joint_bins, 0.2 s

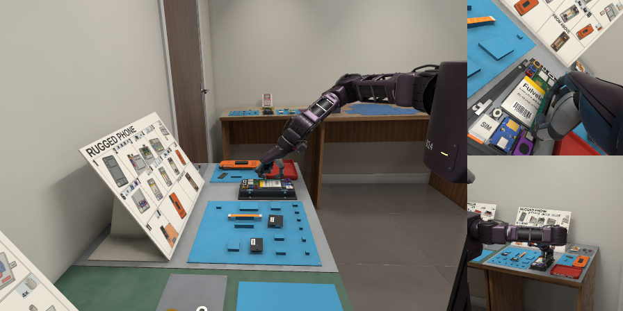R joints 87 68 -111 117 41 -47 66, 480 -245 34, 1 0 -100, 99 10 1, 17, tips 14 19 90, 14 60 92, 5 36 63, -8 34 56, -18 33 50. Torso joints 617. Base. Camera 432 606 411, 18 -93 -32, -98 -18 -4

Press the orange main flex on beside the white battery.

133 124 129 128 137 129 118 40 128 130 127 128 126 127 128 128 127 128 128 127 128 128 128 128 128 128 128
